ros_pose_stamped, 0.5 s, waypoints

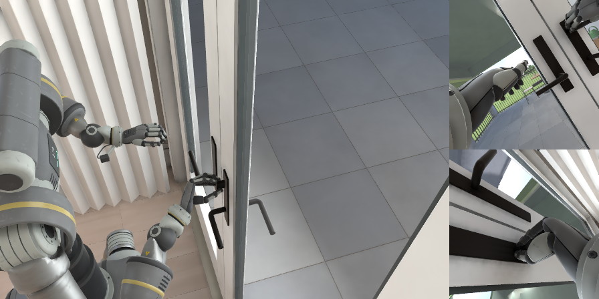R 499 -29 1060, 100 0 0, 0 92 40, 6, tips 12 25 104, 18 42 105, 4 46 106, -11 50 103, -23 44 92. L 377 217 975, 66 -25 -71, -73 2 -68, 0, tips 54 -80 67, 20 -68 88, 4 -70 93, -11 -66 89, -27 -57 77. Camera 326 -725 2103, 17 60 -78, 96 -28 -1
right_pose: {position: {x: 0.4988, y: -0.0291, z: 1.0598}, orientation: {x: 0.145, y: 0.691, z: 0.145, w: 0.693}}
right_gripper: {position: 0.0064}
right_thumb: {thumb_x: 0.0121, thumb_y: 0.0255, thumb_z: 0.1043}
right_index: {index_x: 0.0176, index_y: 0.0425, index_z: 0.1054}
right_middle: {middle_x: 0.0036, middle_y: 0.0464, middle_z: 0.1056}
right_ring: {ring_x: -0.0106, ring_y: 0.0504, ring_z: 0.1027}
right_little: {little_x: -0.0229, little_y: 0.0439, little_z: 0.0918}
left_pose: {position: {x: 0.3769, y: 0.2168, z: 0.9751}, orientation: {x: -0.612, y: 0.693, z: -0.336, w: 0.179}}
left_gripper: {position: 0.0000}
left_thumb: {thumb_x: 0.0539, thumb_y: -0.0803, thumb_z: 0.0670}
left_index: {index_x: 0.0196, index_y: -0.0678, index_z: 0.0882}
left_middle: {middle_x: 0.0042, middle_y: -0.0704, middle_z: 0.0934}
left_ring: {ring_x: -0.0111, ring_y: -0.0658, ring_z: 0.0889}
left_little: {little_x: -0.0266, little_y: -0.0574, little_z: 0.0766}

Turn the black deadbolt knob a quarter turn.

right_pose: {position: {x: 0.4994, y: -0.0272, z: 1.0618}, orientation: {x: 0.298, y: 0.639, z: 0.296, w: 0.644}}
right_gripper: {position: 0.0000}
right_thumb: {thumb_x: 0.0175, thumb_y: 0.0637, thumb_z: 0.0857}
right_index: {index_x: 0.0156, index_y: 0.0238, index_z: 0.0941}
right_middle: {middle_x: 0.0043, middle_y: 0.0359, middle_z: 0.1002}
right_ring: {ring_x: -0.0099, ring_y: 0.0431, ring_z: 0.0997}
right_little: {little_x: -0.0228, little_y: 0.0417, little_z: 0.0918}
left_pose: {position: {x: 0.3770, y: 0.2164, z: 0.9741}, orientation: {x: -0.612, y: 0.693, z: -0.336, w: 0.179}}
left_thumb: {thumb_x: 0.0534, thumb_y: -0.0809, thumb_z: 0.0668}
left_index: {index_x: 0.0198, index_y: -0.0675, index_z: 0.0884}
left_middle: {middle_x: 0.0042, middle_y: -0.0711, middle_z: 0.0936}
left_ring: {ring_x: -0.0108, ring_y: -0.0664, ring_z: 0.0885}
left_little: {little_x: -0.0265, little_y: -0.0580, little_z: 0.0767}
